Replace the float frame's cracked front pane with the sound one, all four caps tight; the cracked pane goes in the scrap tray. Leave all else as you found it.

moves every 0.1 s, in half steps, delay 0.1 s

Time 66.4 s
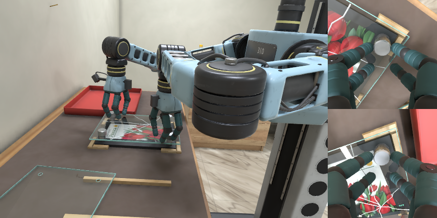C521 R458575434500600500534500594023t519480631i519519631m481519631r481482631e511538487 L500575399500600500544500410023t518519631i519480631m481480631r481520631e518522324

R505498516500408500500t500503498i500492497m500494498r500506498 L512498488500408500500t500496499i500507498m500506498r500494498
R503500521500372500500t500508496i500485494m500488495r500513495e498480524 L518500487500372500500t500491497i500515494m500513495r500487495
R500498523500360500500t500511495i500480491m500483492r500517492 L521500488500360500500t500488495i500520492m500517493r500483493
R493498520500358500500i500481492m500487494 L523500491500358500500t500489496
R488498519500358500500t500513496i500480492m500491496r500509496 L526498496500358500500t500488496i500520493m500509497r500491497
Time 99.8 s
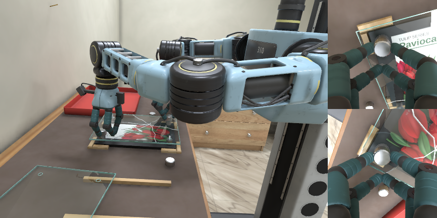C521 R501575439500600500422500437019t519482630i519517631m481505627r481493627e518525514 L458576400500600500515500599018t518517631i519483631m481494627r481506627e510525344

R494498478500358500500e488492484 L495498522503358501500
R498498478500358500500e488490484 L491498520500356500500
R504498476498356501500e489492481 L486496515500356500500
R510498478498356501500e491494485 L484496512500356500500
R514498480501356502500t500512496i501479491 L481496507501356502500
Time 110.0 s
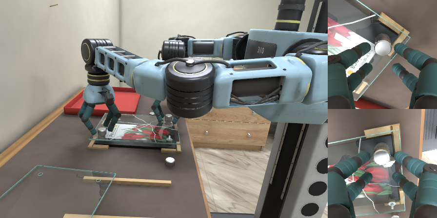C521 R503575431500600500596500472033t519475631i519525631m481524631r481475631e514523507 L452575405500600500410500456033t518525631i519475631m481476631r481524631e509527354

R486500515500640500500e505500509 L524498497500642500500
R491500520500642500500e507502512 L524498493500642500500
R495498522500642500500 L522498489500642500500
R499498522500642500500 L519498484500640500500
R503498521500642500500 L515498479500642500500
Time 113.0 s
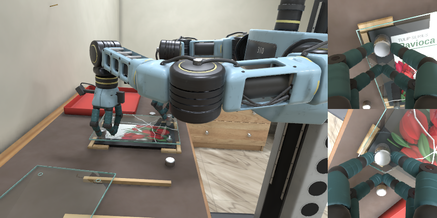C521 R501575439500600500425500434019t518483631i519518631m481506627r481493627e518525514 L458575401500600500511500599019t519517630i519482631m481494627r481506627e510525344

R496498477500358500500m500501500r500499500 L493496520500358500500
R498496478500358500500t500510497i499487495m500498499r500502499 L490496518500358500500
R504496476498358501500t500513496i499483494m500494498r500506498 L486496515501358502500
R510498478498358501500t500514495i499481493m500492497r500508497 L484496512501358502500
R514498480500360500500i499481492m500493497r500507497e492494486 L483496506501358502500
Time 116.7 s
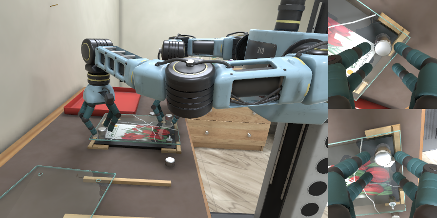C521 R502575432500600500596500472034t519475631i519525631m481524631r481476631e513522507 L452575405500600500410500455032t519524631i519475631m481476631r481524631e509527354

R486498515500642500500 L524498497501640502500
R490498518500642500500e507502512 L524498493500640500500
R495500522500642500500e509500515 L521498488498642501500
R499500522500642500500e510502517 L519498484498642501500
R506500522500642500500e511504519 L516500481500642500500
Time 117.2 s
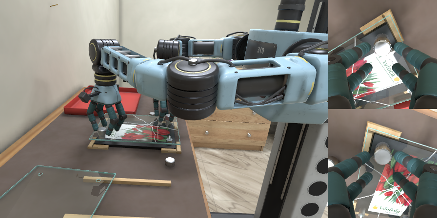C521 R499574435500600500520500402034t519475631i519525631m481524631r481476631e515523510 L456575405500600500419499559032t519524631i519475631m481476631r481524631e509526349

R510500520500642500500 L513500478500640500500
R514498520500640500500 L506500475500640500500
R516498516500640500500 L500498477500642500500
R521498511500640500500 L496498477500642500500
R523500507499642498500e507504508 L492498479500642500500
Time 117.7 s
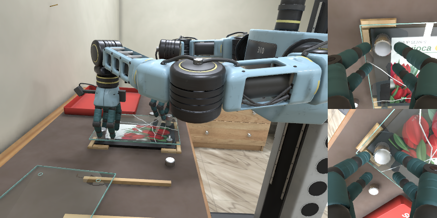C521 R501574440500600500422499437034t519475631i519525631m481524631r481476631e518525514 L458575400500600500515500599032t519524631i519476631m481476631r481524631e510525343

R523500503500642500500e504502507 L487498482498642501500
R524500497500642500500e501504502 L485500486498642501500
R524500493500642500500e499508498 L483500491498642501500
R522498489499642498500t500506500i500495500m500495500r500505500e497510490 L480498493500642500500t500494500i500505500m500505500r500495500
R519498484499642498500e493510485 L478498499500642500500
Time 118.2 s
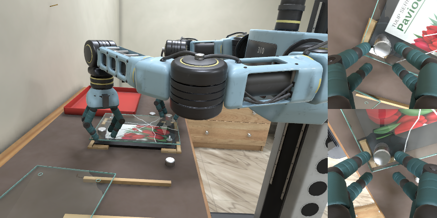C521 R506575440500600500409500541034t519475631i519525631m481524631r481476631e519526515 L455575397500600500595500532032t519524631i519476631m481476631r481524631e510523343

R516498484500634500500t500506500i500494500m500495500e491510482 L481498504500634500500i500505500m500505500r500495500
R509500488500594500500t500504500i500494500m500495500r500505500e494504490 L489498504501592502500t500496500i500505500m500505500r500495500
R504500495500540500500t500504499i500495499m500496499r500504499e498502497 L497498502501538502500t500496499i500504499m500504499r500496499
R499500505500466500500t500508497i500489496m500490496r500510496 L508498498500466500500t500492497i500511496m500510496r500490496
R494498513500408500500t500513494i500483492m500484493r500516493 L516498495500408500500t500488495i500518493m500516493r500484493
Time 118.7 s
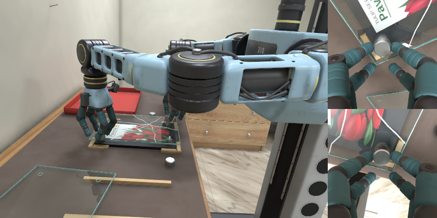C521 R508575437500600500469500595022t519481632i519519631m481518631r481482631e517527513 L451575397500600501587500452022t519519632i519481631m481482631r481518631e509522346

R489498516500372500500t500513494i500482492m500485493r500515493 L521498497500372500500t500487494i500518492m500515493r500485493
R485498514500360500500t500514495i500481492m500488495r500512495 L525498499500360500500t500486495i500520492m500512495r500488495
R483498510501358502500m500494498r500506498 L524496504500358500500m500507498r500493498
R480496505499358503500e500486504 L524496509502358499500m500506498r500494498
R479496501498358501500m500494498r500506498e497486499 L520496514502358499500
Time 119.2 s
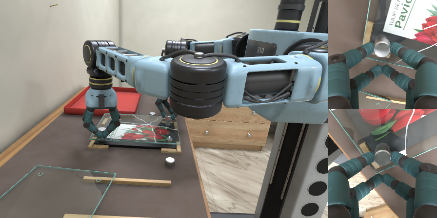C521 R505575440501600500407500536018t519483630i519518631m481506626r481494626e519527515 L455575397500600500593500536018t519517631i519482631m481494626r481506626e510523343

R479496496500358500500e493486492 L516496516502358499500t500488496i500518493m500505498r500495498
R480496491500358500500 L512496521500358500500t500490496i500515494m500502499r500498499
R483496487500358500500t500512496i500482493m500495498r500505498 L508496521500358500500t500492497i500513495m500500501r500500501
R487498482498358501500t500511496i500484493m500496498r500504498 L503496521500358500500t500493498i500511497m500498501r500502501e497512523
R490498480498358501500t500510497i500485495m500497499r500503499 L499496522501358502500t500494498i500510497m500497501r500503501
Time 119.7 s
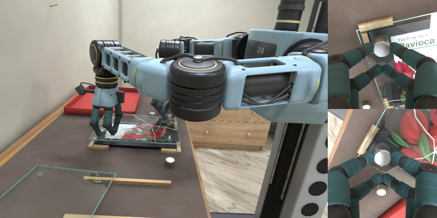C521 R501575439500600500425500434018t519483631i519518631m481506627r481494627e517524514 L458575401500600500511500599019t519516631i519482631m481493627r481507627e510524344

R497496479498358501500i500486495m500498499r500502499 L493496520501358502500t500495499i500509498m500497501r500503501
R500496477500358500500t500509497m500499500r500501500 L490496518500358500500t500496499i500507498m500496501r500504501
R505496478501358502500i500487495m500499500r500501500e488490479 L488496514500358500500m500496501r500504501
R510498478501358502500t500507497i500489496m500501500r500499500e489492481 L486498511500358500500
R514496480498358501500t500506498i500490497m500502501r500498501e492490486 L483498506501358502500
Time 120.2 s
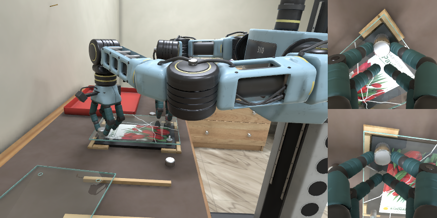C521 R499575435500600500525500403019t519483631i519518631m481507627r481493627e515524509 L456575405500600500416500555020t519517631i519481631m481489629r481511629e509526350

R517498483500358500500i500491497m500503501r500497501 L479496501501360502500t500494498i500510496m500502499r500498499
R521496488500360500500t500508498i500489496m500501500r500499500 L481496495500360500500t500491497i500514495m500506498r500494498
R523498491500360500500t500510497i500485494m500496498r500504498 L481496492500358500500i500515494m500508497r500492497
R524498497500358500500t500511496i500483493m500494497r500506497 L485496486500358500500t500490497
R526498501500358500500i500484494m500495498r500505498e501492506 L488496484500358500500t500492497i500513495m500502499r500498499
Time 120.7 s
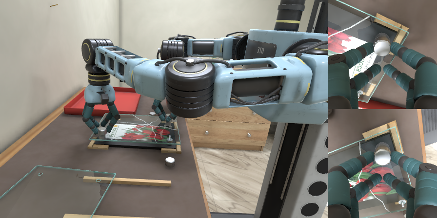C521 R503575431500600500597500477019t519483631i519518631m481508628r481492628e513523507 L451575405500600500413500451019t519517631i519482631m481492627r481508627e509526354

R525496506501358502500t500509497i500486495m500498500r500502500 L493496481500358500500t500494498i500509497m500497501r500503501
R522496510501358502500t499508497i500487495m500499500r500501500 L497496479500358500500t500495499i500507498m500495502r500505502
R518496515500358500500m500500501r500500501 L500498477500358500500t500496498i500505498m500494502r500506502
R515498517500366500500t500505498i500491497 L505498478500366500500t500497499i500504499m500497501r500503501
R510498513500406500500t500502500i500497499 L505496485500406500500t500499500i500502500m500501500r500499500
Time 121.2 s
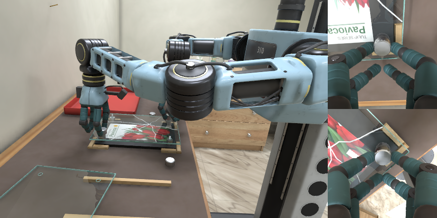C521 R507575433500600500565500576019t518483631i519519631m481507628r481493628e514521509 L449575401500600500503500400020t519518631i519482631m481489628r481511628e509528353

Rt501499500i500501500m500501499r500499499 Lt500501500i500499500m500502499r500498499
Rt500497500i500503500m500503499r500497499 Lt500503500i500497500m500500499r500500499
Rt500495500i500505500m500505500r500495500 Lt500504499i500495499m500497499r500503499
Rt500493500i500507500m500512502r500488502 Lt500506500i500493500m500490502r500510502
Rt500495500i500504500m500512503r500487503 Li500496500m500489503r500511503
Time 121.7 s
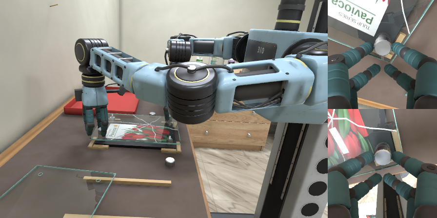C521 R508574435500600500529500596025t519480631i519522631m481510627r481490627e515521511 L449574399500600500543500410026t519521631i519479631m481489628r481511628e509528352

Rt500498500i500501500m500511503r500489503 Lt500502500m500490503r500510503
Rm500507502r500493502
Rr500496501 Lm500496501r500504501
Rm500503501
Rm500502500
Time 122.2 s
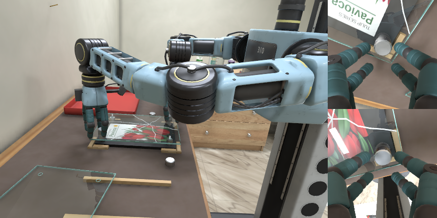C521 R508574435500600500529500596033t519476631i519525631m481523631r481477631e515521511 L449574399500600500543500410033t519524631i519475631m481477631r481523631e509528352

Rr500499500 Lm500499500r500501500
hold
R502498499500508500500 L503500501500508500500
R498498492500548500500 L501500506500548500500
R493498485500594500500e492496486 L499500514500594500500
R490500483500626500500 L501498521500626500500
R486500485500638500500 L503498521501638502500
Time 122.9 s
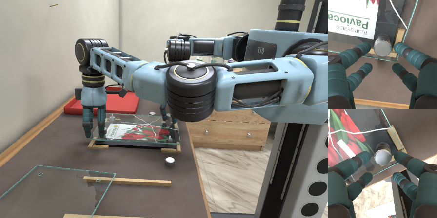C521 R507574433500600500561500579033t519476631i519525631m481524631r481476631e515521509 L449575401500600500509500400033t519524631i519475631m481476631r481524631e509528353

R482498490500642500500 L510496520501642502500
R480498493500642500500 L515498517498642501500
R480500498500642500500 L518498515498642501500
R480500502500642500500e500500500 L522498513500642500500
R482500509500642500500 L523498507500642500500
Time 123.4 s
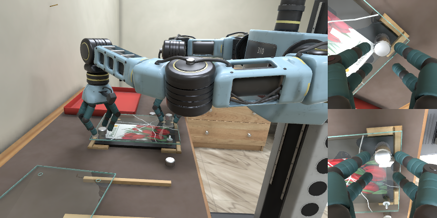C521 R503574431500600500599500483033t519476631i519525631m481524631r481476631e513523507 L451575405500600500416500446033t519524631i519475631m481476631r481524631e509526354

R482498513500640500500 L523500503500640500500
R486498515500640500500 L524500497500640500500
R490498518500642500500 L524500493500640500500
R493500520500642500500e508500514 L523498488500642500500
R499500522500642500500 L519498484500642500500e506504475
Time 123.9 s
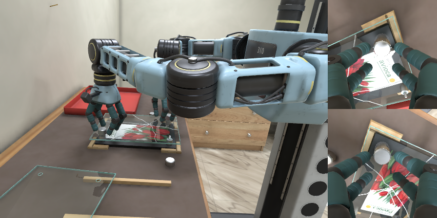C521 R499574435500600500530500405033t519476631i519525631m481524631r481476631e515523509 L456575405500600500413500550033t519524631i519475631m481476631r481524631e509525350

R506500522500642500500 L514498480500642500500
R511500522500642500500 L511500479500642500500
R514500520500640500500 L505500478500642500500
R516498516500640500500 L503498477500642500500
R521498511499642498500 L497498476500640500500
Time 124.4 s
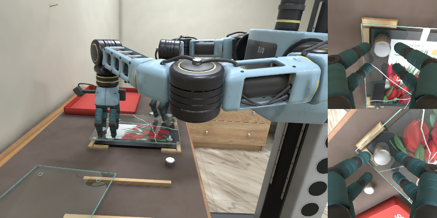C521 R500574439499600500429499429033t519476631i519525631m481524631r481476631e517524513 L458575401500600500505500600033t519524631i519475631m481476631r481524631e510525345

R523498507499642498500e507502512 L492498479501640502500
R524498502500642500500 L487498482501642502500
R524500497500642500500 L485498486500642500500
R522500494500642500500 L482498490498642501500
R522500489499642498500t500505500i500495500m500495500r500504500 L480500493498642501500t500495500i500505500m500505500r500495500
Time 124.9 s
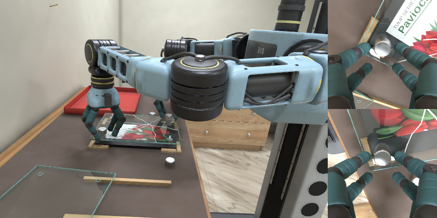C521 R505574440500600500405500531033t519476631i519525631m481524631r481476631e519525515 L456575397500600501591500542033t519524631i519475631m481476631r481524631e510523343

R519498484499642498500e492506484 L478498499499642503500
R515498482500634500500t500505500i500495500r500504500 L481498504501634502500t500495500i500505500m500505500r500495500
R509498488500592500500t500505500i500495500m500495500r500504500 L489498504500592500500t500495500i500505500m500505500r500495500
R504500495500538500500t500501500i500499500m500499500r500501500 L496500500500538500500t500497499i500503499m500503499r500497499
R499500505500466500500t500505498i500492497m500493498r500507498 L508500498500466500500t500494498i500509497m500509497r500491497
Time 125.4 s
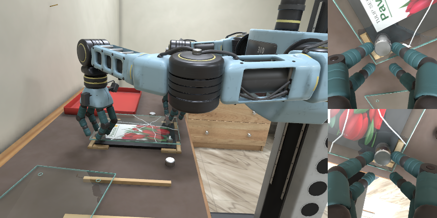C521 R508574437500600500467500595022t519481631i519520631m481519631r481481631e517527513 L452575397500600500588500452022t519519631i519481631m481482631r481518631e509522346

R494500513500408500500t500509496i500485494m500487495r500514495 L516498495500408500500t500490496i500515494m500515494r500486494
R489500516500372500500t500513495i500480492m500482493r500518493 L521498497500372500500t500488495i500517493m500516493r500484493
R486498515500362500500m500486494e505488509 L523498500500360500500t500486495i500519493m500513495r500487495
R483498510501360502500t500513496i500481493e501486506 L525496506500358500500
R481498507501358502500r500506498e499488503 L522496510500358500500
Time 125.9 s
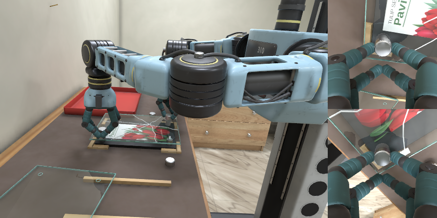C521 R506574440500600500412500547019t519483630i519518630m481506626r481494626e519527515 L455575396500600500597500526019t519518631i519483630m481494626r481506626e510522343

R478498502500358500500e497492499 L518496515502358499500
R477498497500358500500e495492496 L516496519502358499500
R481498492500358500500 L512496521502358499500
R484498489498358501500t499512495i500483493m500495498r500505498 L508496521500358500500t500488496i500517493m500505497r500495497
R486498485498358501500t499511496i500484494m500496499r500503498 L502496522500358500500t500489496i500516494m500504498r500496498
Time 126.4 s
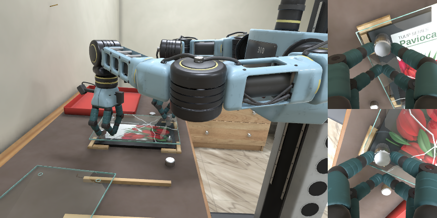C521 R501574440500600500418500443019t519483631i519518631m481506626r481494627e518524514 L458575400500600500521500598018t518517630i519483631m481494627r481506627e510524343

R489498481498358501500i500485494m500497499r500502499 L497496523501358502500t500490497i500515495r500497499
R494498478501358502500t500510496m500497499e486494476 L493496520501358502500m500503499
R497498476501358502500e486492476 L490496518500358500500
R504496476501358502500e488492479 L485498514500358500500t500491497i500514495m500502499r500498499
R507496477500358500500t500512496i500483494m500495498r500505498e490492483 L483498510500358500500t500493498i500511496m500499500r500501500e498512532
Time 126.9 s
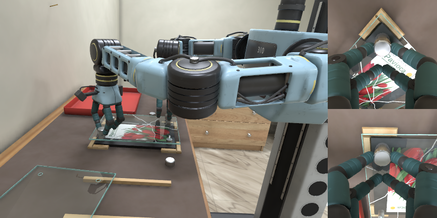C521 R499574435500600500514500401019t519482631i519518631m481506627r481493627e515524510 L457575405500600500423500564019t518517631i519482631m481494627r481507627e509525348

R513498478500358500500t499513495i500482493m500494497r500506497e491494485 L480496505501358502500t500494498i500509497m500498501r500502501e498508527
R517498483500358500500e493494488 L479496501500358500500t500495498i500507497m500496501r500504501e499504526
R520498486498358501500e496496493 L480498493500358500500e499504522
R522498489500358500500e497496495 L482500490500360500500m500498501r500502501e500504516
R525500495500358500500e499496498 L485500486500360500500t500492498i499513496m500504499r500496499
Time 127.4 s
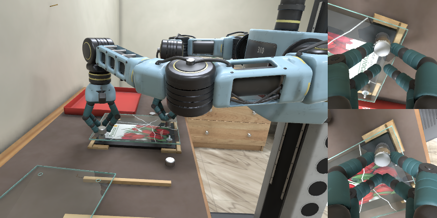C521 R502574432500600500594500467018t518483630i519517631m481506627r481494627e514522507 L452574405500600500408500460019t518517631i519482631m481490628r481510628e509526354

R526498501500360500500 L488498484500358500500t500489496i499519493m500510496r500490496
R525498506500360500500 L490498480500358500500t500488496i499520492m500511495r500489495
R522498510500358500500 L496498477500358500500i499519493
R518498515500358500500 L500496477500358500500t501490497i499515495m500504499r500496499
R515496517500366500500 L504496479500366500500t501492498i499513496m500501500r500499500
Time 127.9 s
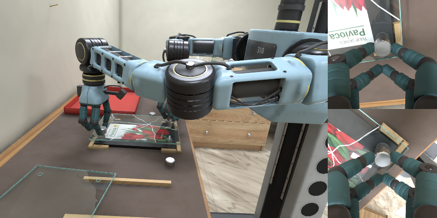C521 R507574433500600500573500569018t518483630i519517631m481506627r481494627e514521508 L449574401500600500493500400018t518517631i519483631m481494627r481506627e509527354

R510496513500408500500 L505496485500408500500t500493498i499511496m500499500r500501500
R506496506500454500500 L505496492500454500500t500495499i499509497m500498501r500502501
R503496501500486500500 Lt500496499i499507498m500496501r500504501
Rt501510497i499484494m500497499r500503499 Lt500497499i499506498m500495502r500505502
Rt501506499i499490497m500502501r500497501 Lt500497499i499505499m500495502r500505502
